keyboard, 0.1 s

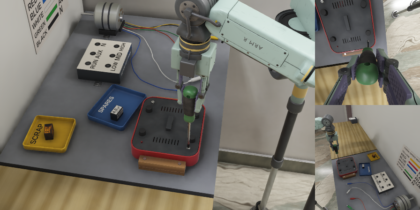R 76 662 733, 0 100 0, 94 0 -35, 31. Base. Camera 886, 0 68 73, 100 0 0

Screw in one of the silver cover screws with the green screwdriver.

> q11 x30
